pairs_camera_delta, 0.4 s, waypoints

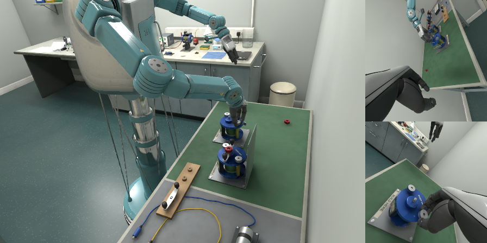R 227 3 998, 9 85 52, 60 -46 65, 15, tips 15 33 124, 24 64 125, 6 63 124. L 276 -326 1302, 41 72 56, -25 -50 83, 11, tips 16 -28 124, 16 -65 125, 6 -43 74. Base. Camera 656, -9 -84 -53

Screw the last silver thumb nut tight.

R: position x=+0 y=-1 z=+2 rotation rx=+3.9 ry=+31.3 rz=+19.7 grip=-15 thumb thumb_x=+2 thumb_y=+15 thumb_z=-5 index index_x=-1 index_y=-9 index_z=-2 middle middle_x=+0 middle_y=-5 middle_z=-2 | L: position x=+0 y=+0 z=+0 thumb thumb_x=+0 thumb_y=+0 thumb_z=+0 index index_x=+0 index_y=+1 index_z=+0 middle middle_x=+0 middle_y=+0 middle_z=-1
